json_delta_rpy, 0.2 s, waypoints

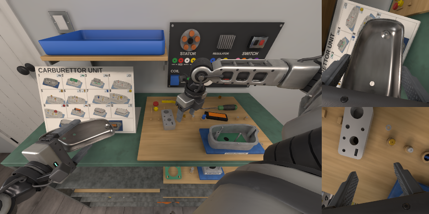R 355 -330 103, 13 0 -99, 4 -100 0, 66. L 446 45 136, 71 -68 -20, -25 3 -97, 89. Base. Head -33 40. Camera 111 -46 450, 64 -42 -64, -54 -84 0

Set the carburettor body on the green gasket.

{"right": {"position": {"x": 48.6, "y": 22.2, "z": -19.8}, "rotation": {"roll": 0.2, "pitch": -3.0, "yaw": -18.7}}, "left": {"position": {"x": 0.0, "y": 0.0, "z": 0.3}, "rotation": {"roll": -0.1, "pitch": -0.1, "yaw": -0.1}, "grip": 0.72}}
